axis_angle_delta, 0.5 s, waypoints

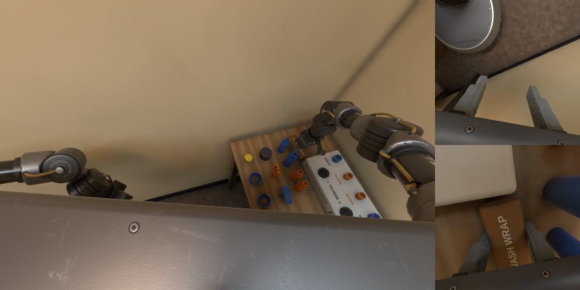R 545 -369 25, -4 8 -100, -40 91 9, 50. L 226 349 131, 0 -7 -100, 34 94 -7, 60. Base. Head 4 62. Camera 115 5 834, 47 3 -88, 7 -100 0

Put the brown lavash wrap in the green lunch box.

right position: 0.1 0.1 11.9; rotation: -0.09 -0.23 0.97 1.5; gripper: 4.8
left position: 0.0 0.0 0.0
base: 0.0 0.0 0.0
head: -0.1 0.0
